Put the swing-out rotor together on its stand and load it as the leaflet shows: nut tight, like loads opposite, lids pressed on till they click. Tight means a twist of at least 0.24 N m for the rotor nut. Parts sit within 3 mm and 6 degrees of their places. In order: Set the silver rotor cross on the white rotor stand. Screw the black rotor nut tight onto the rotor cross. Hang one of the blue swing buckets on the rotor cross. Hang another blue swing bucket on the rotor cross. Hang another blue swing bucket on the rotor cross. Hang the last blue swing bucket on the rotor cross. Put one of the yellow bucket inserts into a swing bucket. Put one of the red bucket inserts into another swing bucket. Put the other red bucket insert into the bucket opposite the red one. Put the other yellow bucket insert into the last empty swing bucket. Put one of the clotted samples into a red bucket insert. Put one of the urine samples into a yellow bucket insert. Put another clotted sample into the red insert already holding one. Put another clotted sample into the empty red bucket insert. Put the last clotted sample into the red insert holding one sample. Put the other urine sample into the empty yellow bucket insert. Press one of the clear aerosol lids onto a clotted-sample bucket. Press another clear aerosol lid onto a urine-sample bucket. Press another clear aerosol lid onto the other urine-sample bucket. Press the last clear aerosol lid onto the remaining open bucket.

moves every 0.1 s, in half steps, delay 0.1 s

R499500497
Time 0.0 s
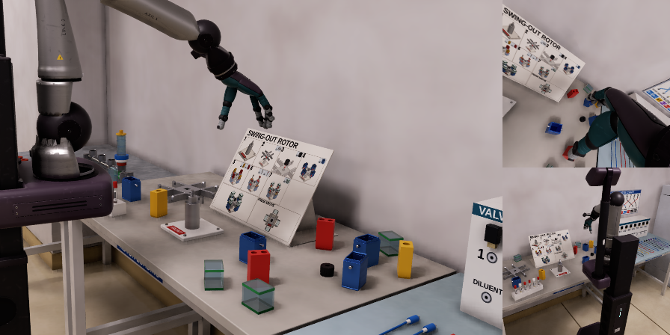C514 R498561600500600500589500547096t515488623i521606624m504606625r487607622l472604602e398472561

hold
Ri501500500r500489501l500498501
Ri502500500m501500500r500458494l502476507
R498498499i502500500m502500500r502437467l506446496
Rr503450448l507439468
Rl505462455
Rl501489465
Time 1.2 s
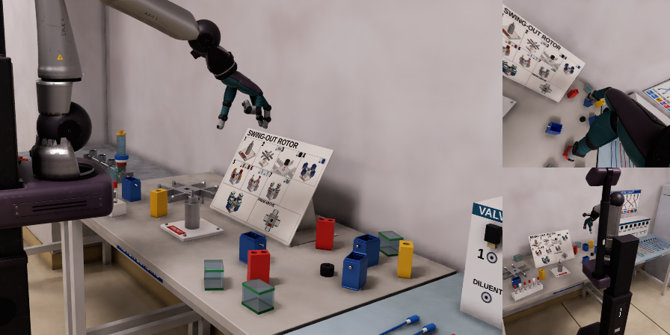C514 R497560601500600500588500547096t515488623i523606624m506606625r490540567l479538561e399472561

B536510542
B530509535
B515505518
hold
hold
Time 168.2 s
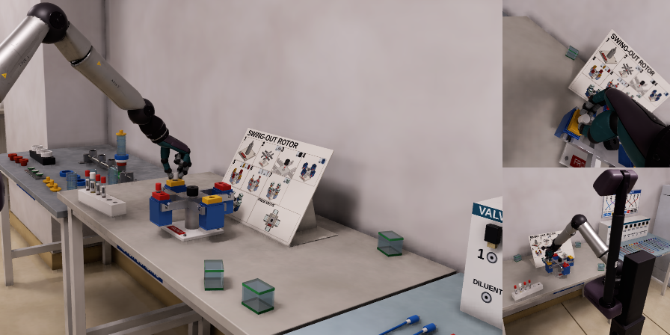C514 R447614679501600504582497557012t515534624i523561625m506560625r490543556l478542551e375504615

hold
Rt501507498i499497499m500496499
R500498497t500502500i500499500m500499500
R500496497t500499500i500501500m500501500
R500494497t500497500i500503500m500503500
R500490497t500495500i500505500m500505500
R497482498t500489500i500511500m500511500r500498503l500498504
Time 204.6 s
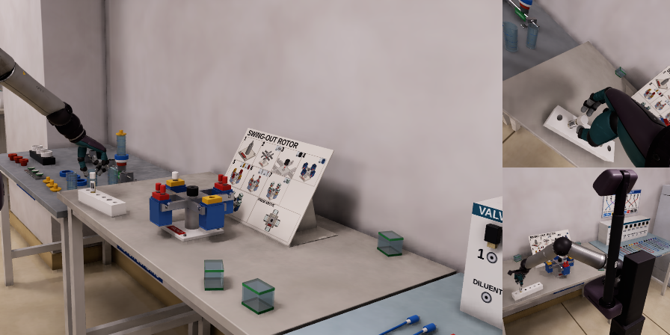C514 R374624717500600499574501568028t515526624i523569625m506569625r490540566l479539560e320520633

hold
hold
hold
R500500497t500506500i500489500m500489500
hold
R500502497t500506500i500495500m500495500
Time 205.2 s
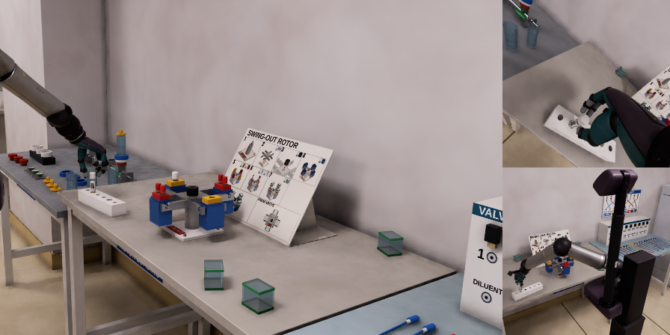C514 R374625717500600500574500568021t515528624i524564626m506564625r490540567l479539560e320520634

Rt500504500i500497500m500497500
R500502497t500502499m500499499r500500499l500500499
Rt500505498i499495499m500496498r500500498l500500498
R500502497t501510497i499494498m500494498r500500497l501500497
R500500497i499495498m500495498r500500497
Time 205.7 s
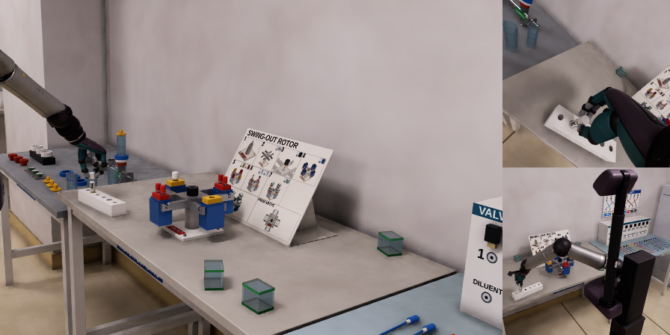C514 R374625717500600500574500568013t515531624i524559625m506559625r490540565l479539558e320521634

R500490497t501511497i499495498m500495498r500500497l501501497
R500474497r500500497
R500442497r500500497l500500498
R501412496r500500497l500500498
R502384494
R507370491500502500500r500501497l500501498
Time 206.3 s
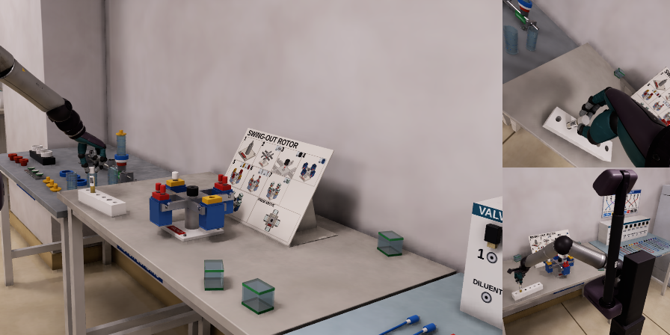C514 R374619717500600500574500568012t515531624i524558625m506559625r490540560l479540555e320517632

R522376479500510500500
R541396463500518500500
R567428443500528500500r500501499l500501498
R590454426500536500500
R609472412500542500500
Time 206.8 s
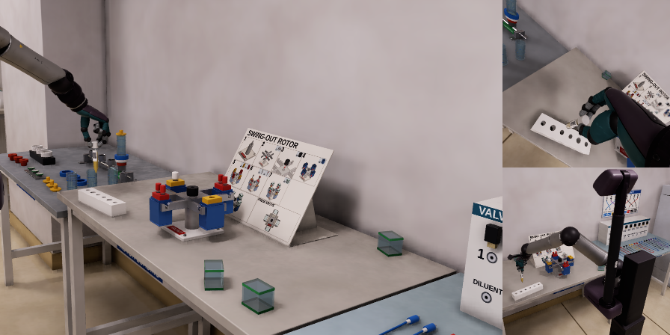C514 R379597713500600500579500562012t515531624i524558625m506559625r490541557l478541552e321505624

R615480407500546500500r499501499
R619484405500548500500e514500501
R619486402500548500500e518504506
R619488402500548500500
R620488401500548500500
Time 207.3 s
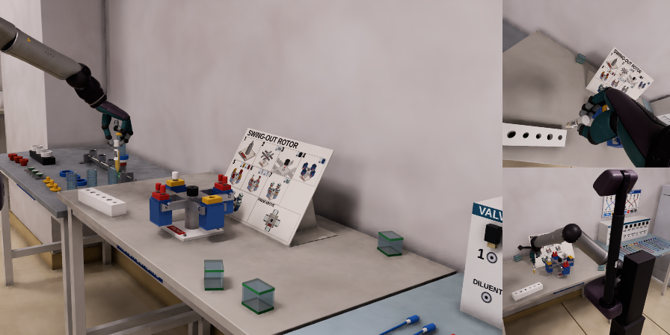C514 R401593696499600500594500535012t515531624i524558625m506559625r490542556l478542551e324503622

R621486402500548500500
R619486402500548500500
R619486402500548500500
R619486402500548500500
R619486402500548500500
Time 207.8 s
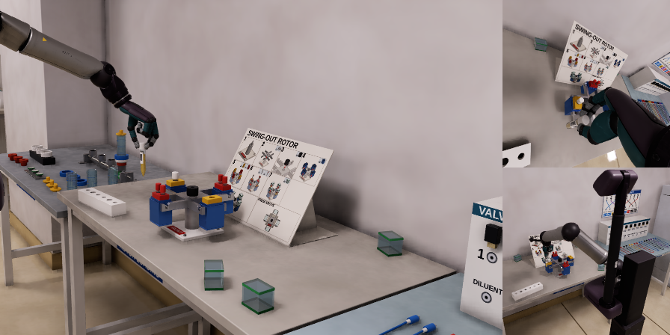C514 R425591677499600501600501503012t515531624i524558625m506559625r490542556l478542551e332504625

R620486401498548499500
R619488402498548499500
R619488402500548500500
R620488403500548500500
R619488402500548500500
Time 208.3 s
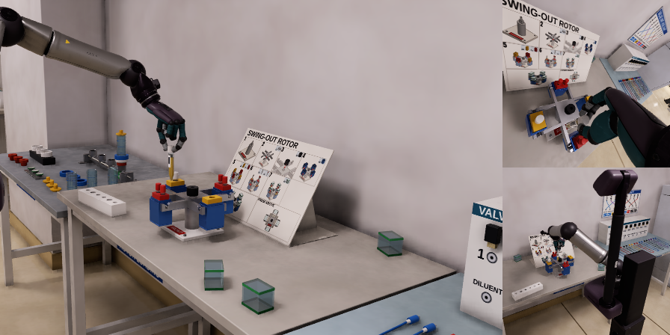C514 R449589658499600500596501471012t515531624i524558625m506559625r490542556l478542551e345508628

R617490404500546500500
R612494407500544500500
R595506419500538500500e590550501
R575520436500530500500
R546526460500520500500
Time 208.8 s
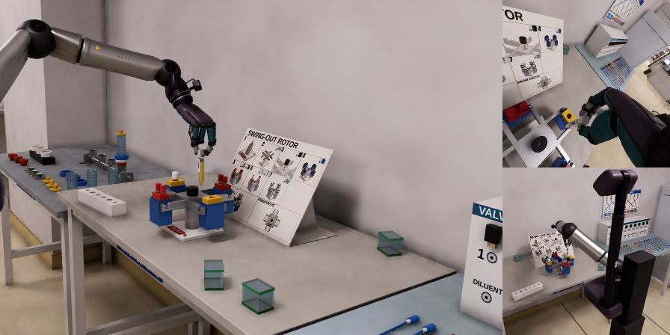C514 R472587641499600501582501443012t515531624i524559625m506559625r490542556l478542551e364515629

R524526478
R509518489
hold
R501504496
hold
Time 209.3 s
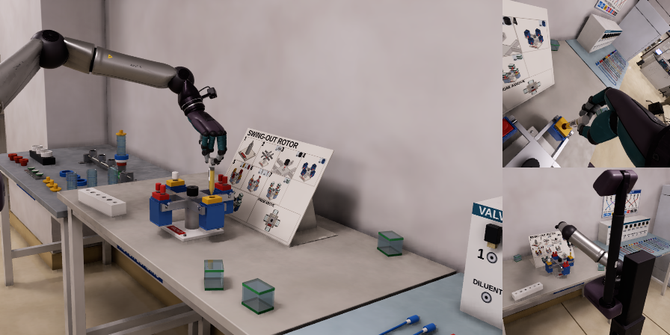C514 R478592636499600500577501436012t515531624i524559625m506559625r490542556l478542551e371521629

hold
hold
R501502498
R500506500503500500500
R501514498
R501526498
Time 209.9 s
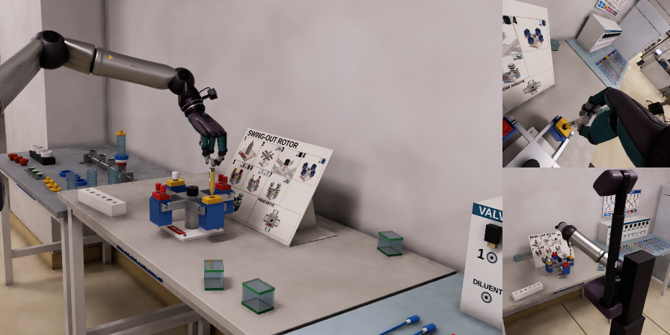C514 R478593636499600501577501436012t515531624i524559625m506559625r490542556l478542551e371521629

R500544497
R498560499
R498572499
R498578499
R498574496
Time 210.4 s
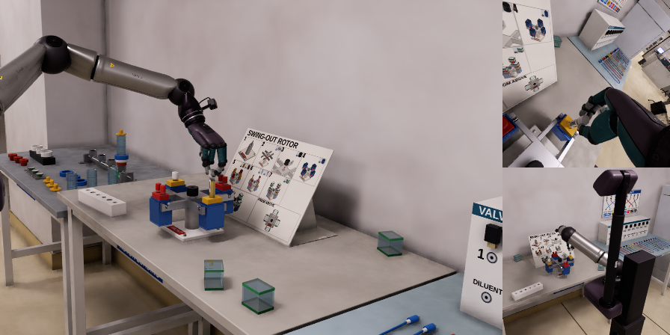C514 R478601636499600502577502436012t515531624i524559625m506559625r490542556l478542551e372525631

R498562496
R498540496
R500522497
hold
hold
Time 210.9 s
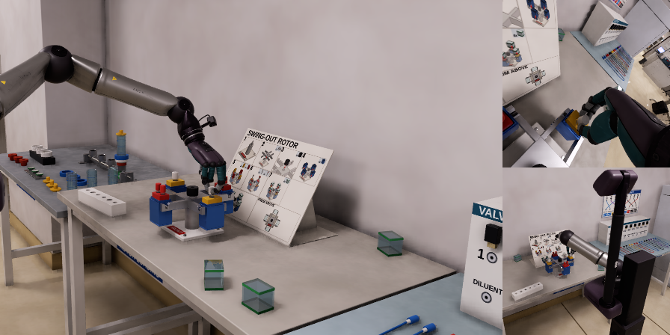C514 R478613636499600501577502436012t515531624i524559625m506559625r490542556l478542551e373530633

R500500497
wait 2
Rt500505498i500497499m500498499
R500498497t500499500i500499500m500499500
R500496497t500498500i500502500m500502500
R500494497t500496500i500505500m500504500
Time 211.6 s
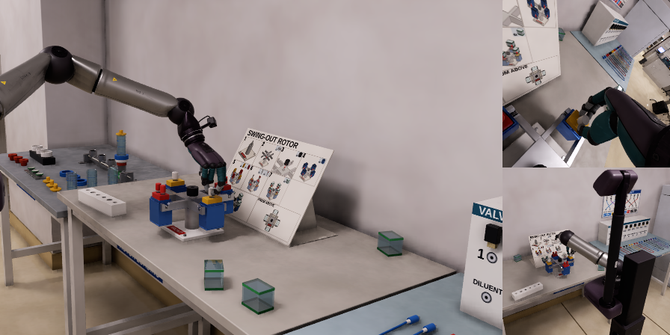C514 R478613636499600502577502436014t515530624i524559625m506559625r490542556l478542551e374530633

R500490497t500490500i500513500m500513500r500499502l500499501
R498484496t500478500i500524500m500522500r501497503l501497503
R500468487500496500500t500479500i500524500m500523500r500499506l501498505
R501456473500492500500t500486500m500516500r500499504
R503460444500484500500r500500503l500500502
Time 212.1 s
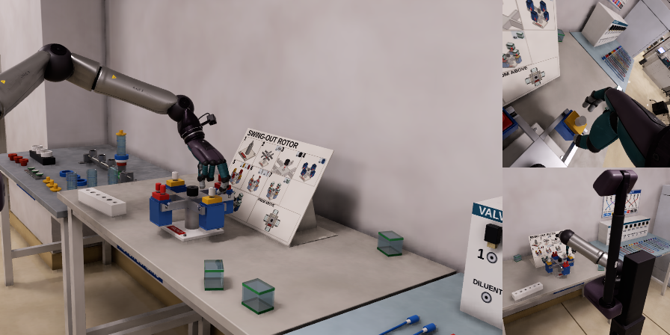C514 R478610636499600501577502437061t515508624i524585625m506584625r490540561l479539555e373529632

R503478414500474500500r500500502l500500502
R505500385500466500500r500500502
R507518366498460499500r500500502
R509528358498456499500r500500502l500500502
R509534355498456499500r500500502
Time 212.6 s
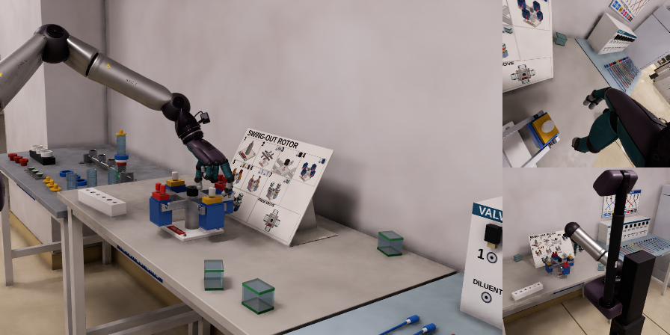C514 R479608617499600501588502453068t515505624i524588625m506588625r490540564l478539557e374517625

R507534354498454499500
R507534354498456499500l501500501
R506532358501456498500
R507530366501458498500
R508528372501460498500
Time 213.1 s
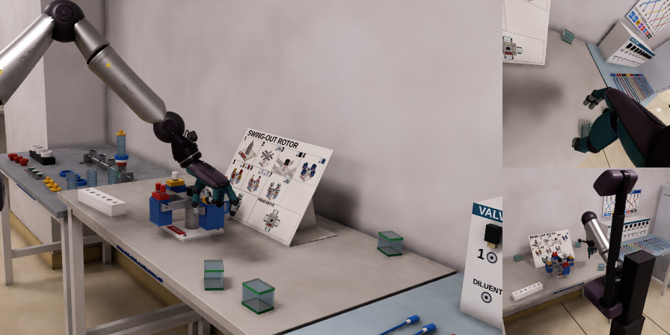C514 R481616589498600500598502482068t515505624i524588625m506588625r490540566l479539559e390503601

R507528376500460497500
R506534388500464497500
R507540406502472497500
R503542434501480498500
R502538461
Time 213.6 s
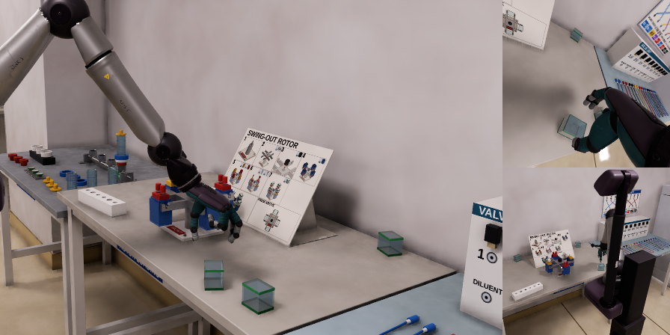C514 R483623567499600499600501506068t515505624i524588625m506588625r490540566l479539559e403500562

R499526482501494498500
R499516494
R498506496
hold
hold
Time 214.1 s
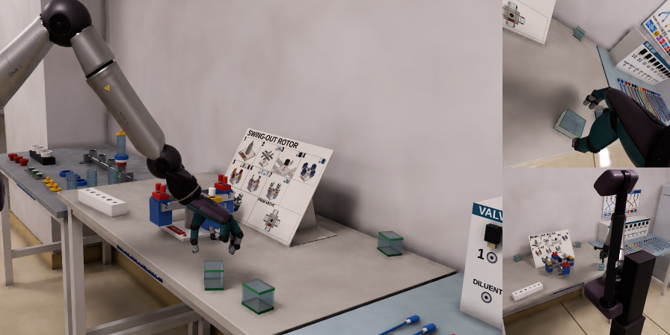C514 R483628563500600500600500510068t515505624i524588625m506588625r490540566l479539559e406503552

hold
hold
hold
R496498502
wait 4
R499514502t500506500i500495500m500495500
R498532503
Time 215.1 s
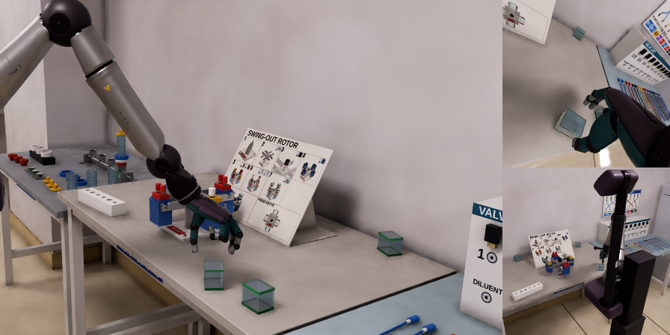C514 R483628564500600500600500510068t515505624i524588625m506588625r490540566l479539559e406503552

R498554503i500495500m500495500
R498566503t500509500i499496500m500496500r500500499
R497560500t500501500i500499500m500500501r500500501
R497542500m500500501r500500501
R497522500m500501500
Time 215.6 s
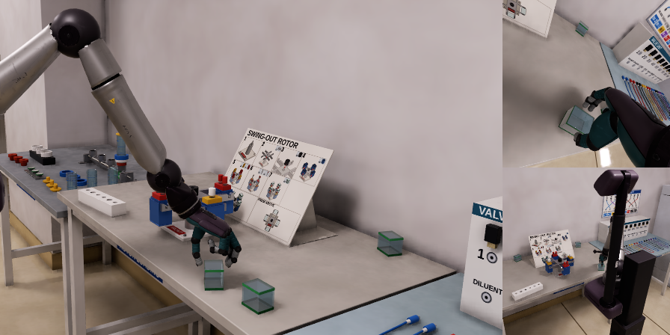C514 R483637564500600500600500510052t515515624i523582625m506582625r490540566l479539559e411510552

hold
hold
hold
hold
R498500499t500506500i500494500m500494500
Rt500512500i500488500m500488500
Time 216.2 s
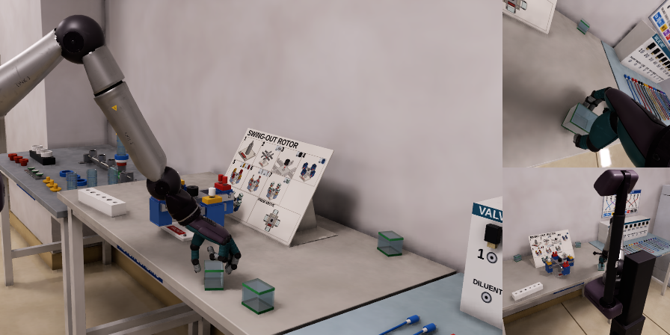C514 R483640564500600500600500510056t515512624i524582625m506582625r490540567l479539560e412512552

R498502499t500512500i500488500m500488500
Rt500504500i500498500m500498500r500500499
R497502500t501517496i499494498m500494497r500500497l500500498
Rt503531491i498487497m499488495l500500497
R498492499t504535488i498483496m499484494r500500497
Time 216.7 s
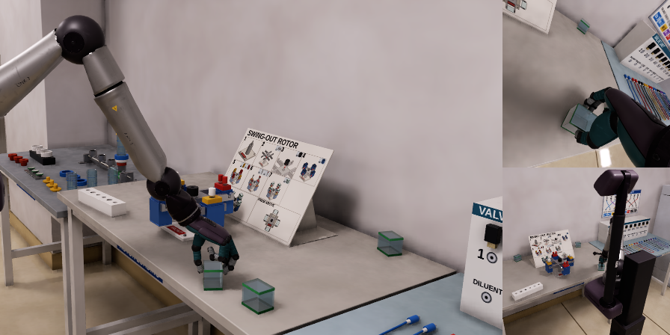C514 R483641564500600500600500510039t515520624i524574625m506574625r490540565l479539559e412512552

R498476499t504535487i498481495m499482494r500500497l501501497
R500448500t503535488i498480495r500500497
R499420502r500500497l501501498
R499392502r500500497l500500498
R494376505
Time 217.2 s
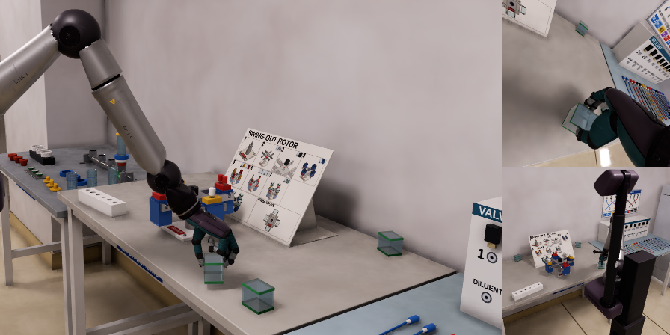C514 R483635564500600500600500510037t515522624i524573625m506573625r490540561l479540555e409508552

R487376520500496500500i498481495r500501497l500500498
R477388540500492500500
R461414571499486502500
R448436594500482500500t503534488i499482496m500483495r500501499l500501499
R438454613500480500500
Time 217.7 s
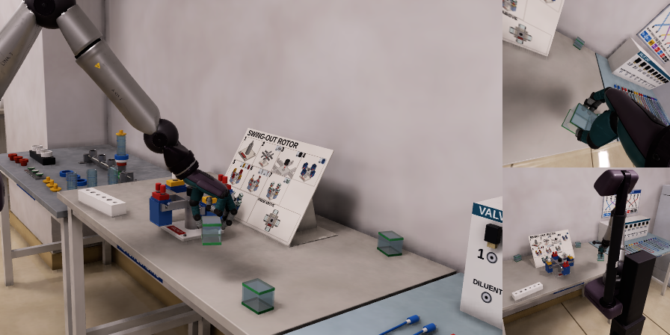C514 R480613569500600500599500513037t515522624i523573625m506573625r490541557l479540552e396493555

R433462623500478500500
R431466626500476500500t503533489r499501499l500501499
R431468626502476501500t503532490i498483496m499484495
R429468627502476501500t503531490r499501499
R429468627502476501500t503530490i498484496m499485495r500501500
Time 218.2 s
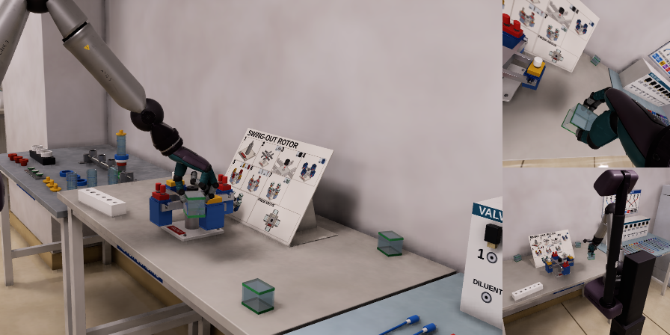C514 R468605593500600500596500528037t515522624i524573625m506574625r490542556l478542551e386486566

R429468627500476500500t503529491m500485495
R431468626500476500500
R432468627500476500500
R432470627500476500500
R433472623500476500500
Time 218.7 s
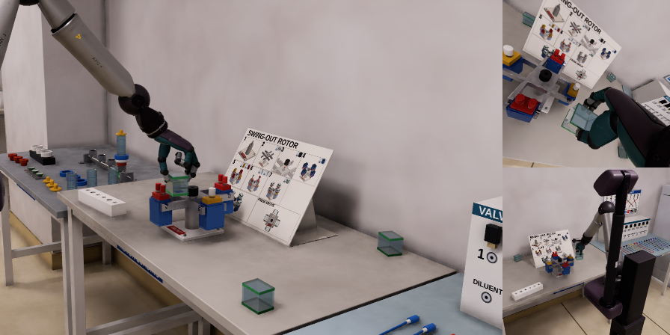C514 R454599618500600500590500543037t515521624i524573625m507574625r490543556l478542551e376483577

R435478617502476501500
R445496597502480501500
R459510572502486501500
R475522542500492500500
R487522520
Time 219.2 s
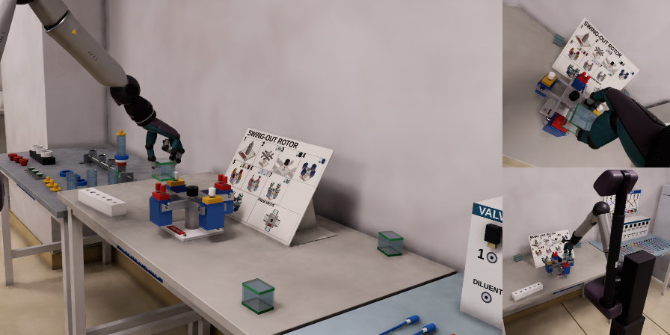C514 R443596640500600500583500556037t515521624i524573625m507574625r490543556l478542551e370482585

hold
R497508500
hold
hold
hold
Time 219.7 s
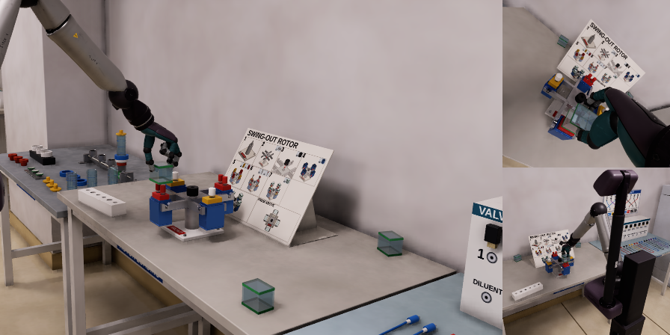C514 R441599643500600500582500557037t515521624i524573625m507574625r490543556l478542551e371484588

hold
hold
hold
hold
R501498496
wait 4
R497504498t504529491
R497512498501500498500
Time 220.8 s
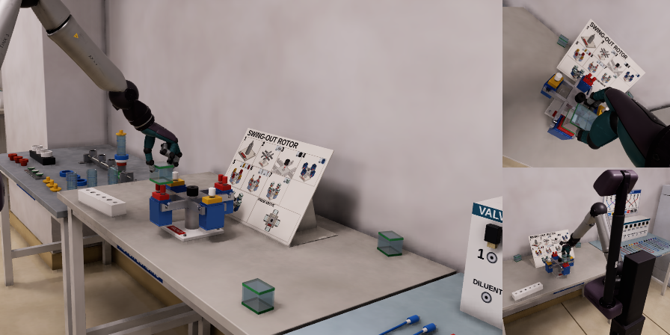C514 R441599643500600500582500557037t515521624i524573625m507574625r490543556l478542551e371484588

R497530498
R497546498
R498554496
R500554497
R500542497
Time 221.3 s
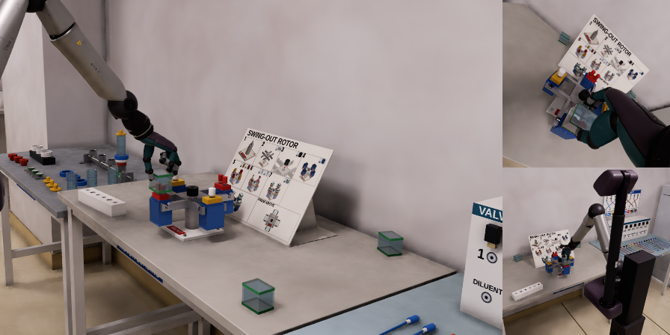C514 R441607643501600500582499557037t516521624i524573625m507573625r490543556l478542551e374486591

R500532497
R498522496
R500518497
R500512497
hold
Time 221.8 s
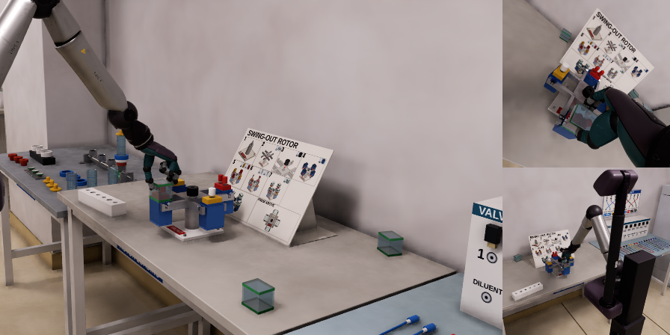C514 R441612642501600500582499557037t516521624i524573625m507573625r490543556l478542551e377490594

R500508497t503531490
hold
Rt503533489i498483496m499484495
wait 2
R498506496t502518496i499491498m500492498
R498504496t501500500i500499500m501500500
R498502496t500498500i500502500m500502500
R497498498t500497500i500504500m500504500
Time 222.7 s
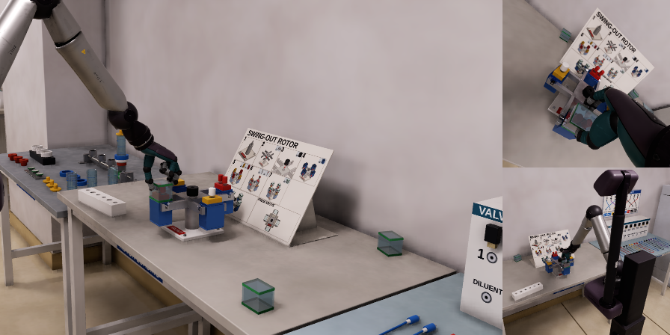C514 R441613643501600500582499557040t516519624i524574625m507574625r490543556l478542551e377490594

R497490498t500490500i500511500m499510500r500499502l500499501
R499478494t500483500i500516500m500516500r500499504l501497503
R505460486t500488500i499510500m500510500l500499504
R514448475t499495500m500504500r500499506l500499503
R532454449r500499505l500499505
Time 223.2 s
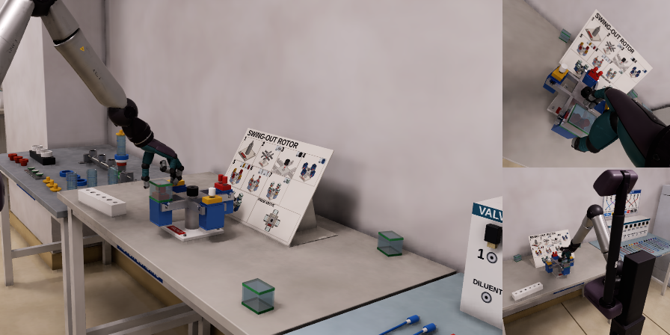C514 R441609642501600500582499557070t515504624i524589625m507589625r490542560l478540554e376488592

R547472423r500499505
R564494395r500500502l501500504
R572508381r500500502
R578516373r500500501
R580518370500498500500
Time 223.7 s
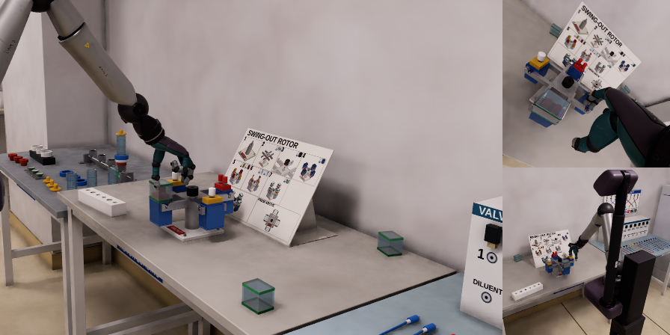C514 R452606625500600500582500557069t515505625i523589625m507588625r490541566l479539559e383486576

R580520370
R579520369
R579522369
R579522369
R580522367502498501500
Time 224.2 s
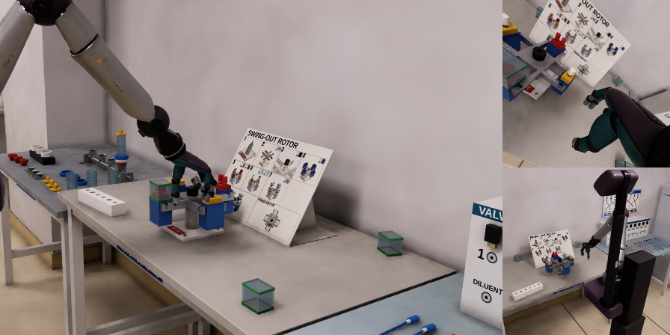C514 R468610600500600500582500558069t515505625i523589625m507588625r490540566l479539560e396493551

R580522367
R579520369
R579520369
R578522370
R578522370
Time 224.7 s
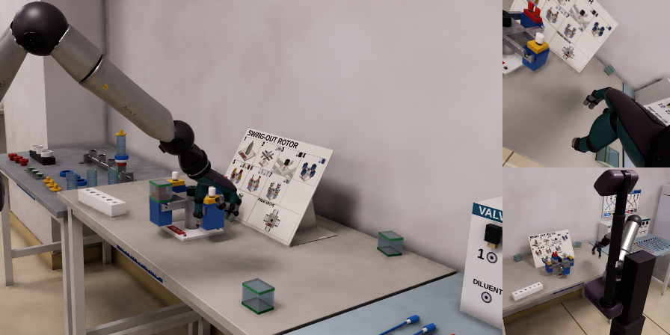C514 R484615575499600500581500559069t515505625i523589625m507588625r490540566l479539560e401507526

R578522370
R578522370498498499500
R575524374
R572528381
R560536400
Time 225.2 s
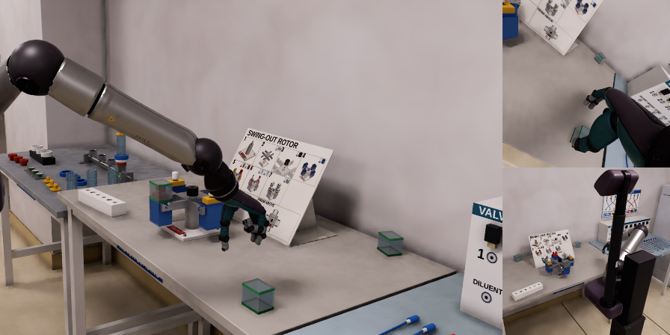C514 R500620549499600500580500560069t515505625i523589625m507588625r490540566l479539560e404524512

R544542423
R526540450
R512532474
R505520491
hold
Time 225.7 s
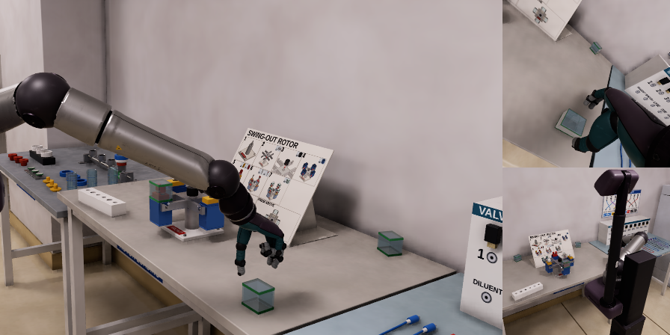C514 R508627537499600500580500560069t515505625i523589625m507588625r490540566l479539560e408538508

R498502499
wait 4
R496498502
R495498504
hold
hold
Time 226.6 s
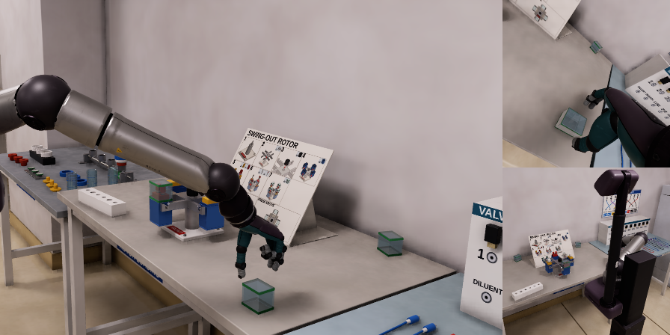C514 R508628537500600500580500560069t515505625i523589625m507588625r490540566l479539560e408539508

hold
R499512504t500504500i500495500m500495500
R501528506501498498500
R501550506t500504500i500495500m500495500
R501562506t500504500i500497500
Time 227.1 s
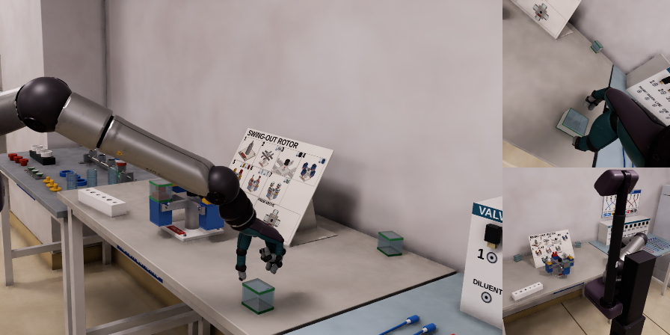C514 R508631537500600500580500560061t515508625i523584625m507584625r490540566l479539560e409540508

R499556504t501508500i500496500m500496500r500500499l500500499
R498540503t500502500i500499500m500499500r500499500l500499500
R497522500t500510499i500494500m500495499r500500499l500500499
Rt500498500i500501500m500501500r500500501l500500501
Rt500497500
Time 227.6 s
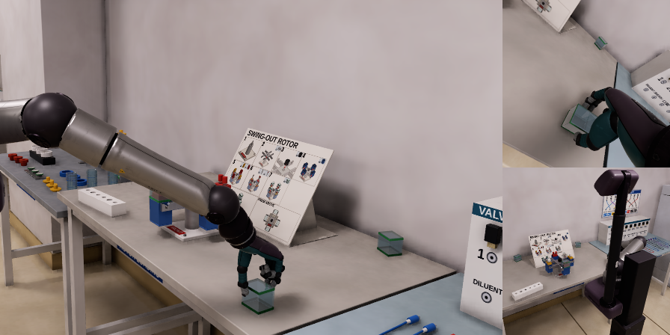C514 R508640538500600500580500560048t515517624i523579625m506579625r490540566l479539559e410547508

hold
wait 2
R497500500t500506500i500494500m500494500r500500499
Rt500512500i500488500m500488500
Rt500512500i500488500m500489500
R497500500t500509499i500496499m500496499r500500499l500500499
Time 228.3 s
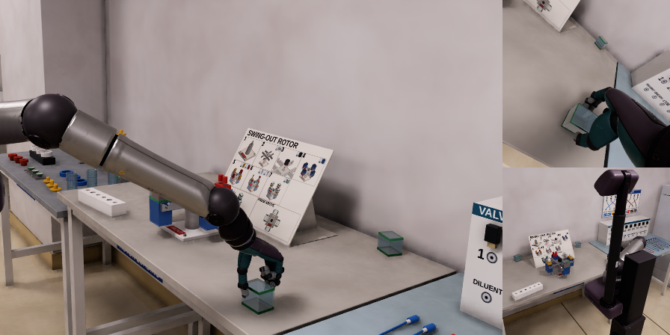C514 R508640538500600500580500560044t515517625i523576626m507576625r490540566l478539560e410547508

R497502500t502522495i499492498m499492497r500500497l501500497
Rt503535488i498486496m499486494
R499490502t504535488i498483496m499484494r500500497l501501497
R498478503t503536487i498480495m499481493r500500497l501500497
R495454509500504500500l501500498
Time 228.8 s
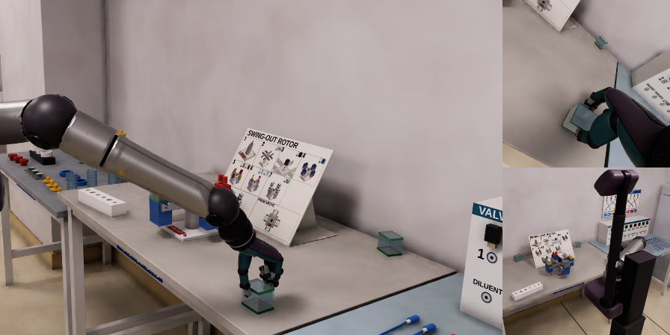C514 R508640538500600500580500560037t515522624i523574625m506574625r490540563l479539557e410548508

R491434518500508500500r500500497l500500498
R485426542500518500500t503535487l500500498
R477430566500530500500t503534488i499481495m500482494r500501497l500500498
R471440589500540500500
R466448600500546500500t503533488l500501498
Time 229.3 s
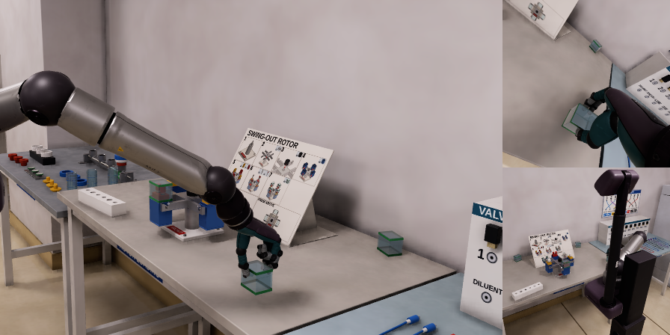C514 R507630543500600500584500554037t515522624i523574625m505573625r490540559l479539553e409535511

R464454606500550500500t502532489i499482496m500483495r499501498
R462456607500550500500
R464454606500552500500t502531490i498483496r499501499l500501499
R465454607500552500500t503530490i498484496m499484494r500502499
R465452607498552499500t503529491m499484495
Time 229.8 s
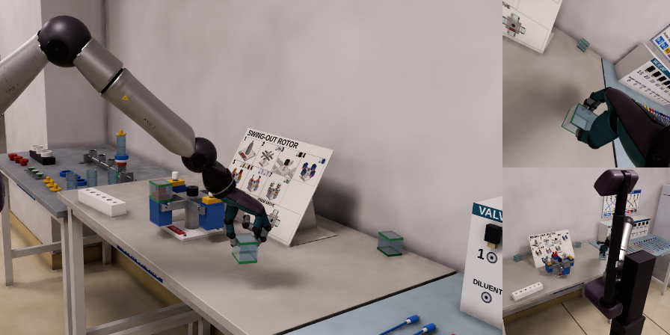C514 R500621564499600500597501524037t514522624i524573625m507574625r490542556l478541551e409511540

R467450608498552499500i499485496l500501500
R466450610498552499500m500485495
R466450610498552499500
R466452610498552499500
R466452613498552499500
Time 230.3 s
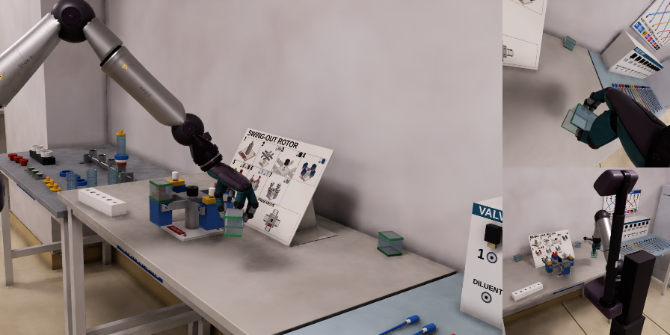C514 R493613585499600500599501489037t515521624i524573625m507573625r490543556l478542551e400502583

R466454613498552499500
R466456613498552499500
R464458611498552499500
R464458611497552500500
R464458611499552502500
